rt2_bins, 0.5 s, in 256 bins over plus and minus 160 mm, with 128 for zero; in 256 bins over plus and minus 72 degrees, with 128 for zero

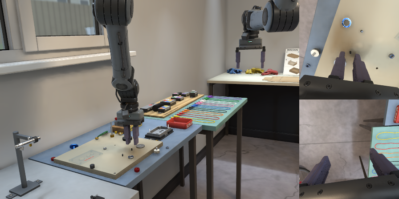R 508 -95 1100, 0 0 -100, 0 100 0, 94. L 65 303 856, 0 0 -100, -12 99 0, 22. Base. Camera -828 -188 1239, 89 40 -21, 40 -91 -6

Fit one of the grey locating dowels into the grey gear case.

0 128 128 128 128 128 128 0 125 129 115 128 128 128 195 128 128 128
